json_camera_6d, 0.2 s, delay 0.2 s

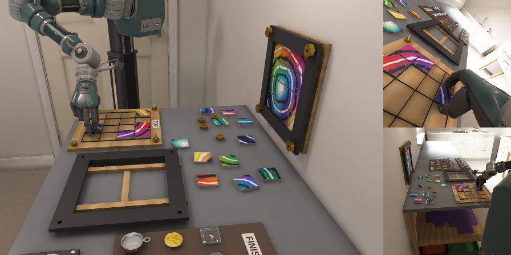R -308 -6 928, -1 89 45, 13 45 -88, 45, tips 15 17 125, 24 77 125, 6 77 125, -10 43 56, -22 41 51. Base. Camera 452, 2 -89 -46
{"arm": {"position": [-0.308, -0.006, 0.928], "rotation": [0.992, -0.052, 0.115, 0.126, 0.449, -0.885], "gripper": 0.045, "thumb": [0.015, 0.017, 0.125], "index": [0.024, 0.077, 0.125], "middle": [0.006, 0.077, 0.125], "ring": [-0.010, 0.043, 0.056], "little": [-0.022, 0.041, 0.051]}, "base": [0.000, 0.000, 0.000]}

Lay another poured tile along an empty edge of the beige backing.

{"arm": {"position": [-0.308, -0.006, 0.928], "rotation": [0.992, -0.052, 0.115, 0.126, 0.449, -0.884], "gripper": 0.055, "thumb": [0.015, 0.010, 0.125], "index": [0.024, 0.083, 0.125], "middle": [0.006, 0.083, 0.125], "ring": [-0.010, 0.042, 0.057], "little": [-0.021, 0.041, 0.052]}, "base": [0.000, 0.000, 0.000]}
